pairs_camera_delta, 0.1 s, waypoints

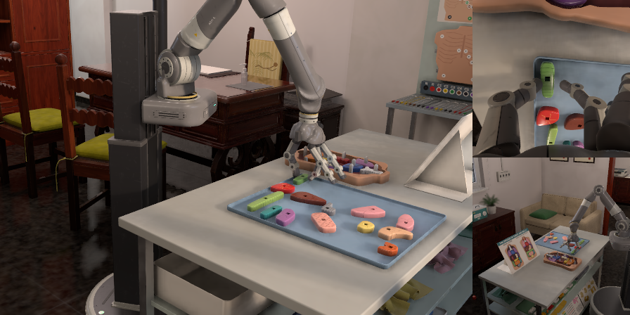R 224 49 1777, -4 95 31, 79 22 -57, 32, tips 0 -29 176, 30 125 156, 0 27 178, -30 125 157. Base. Camera 1450, 4 -95 -31

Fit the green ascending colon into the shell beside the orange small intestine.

position x=+4 y=+1 z=-3 rotation rx=+0.3 ry=+0.0 rz=-0.3 grip=-1 thumb thumb_x=+0 thumb_y=+0 thumb_z=+0 index index_x=+0 index_y=+0 index_z=+0 middle middle_x=+0 middle_y=-1 middle_z=+0 ring ring_x=+0 ring_y=-1 ring_z=+0 | base forward=+0 left=+0 turn_left=+0.0
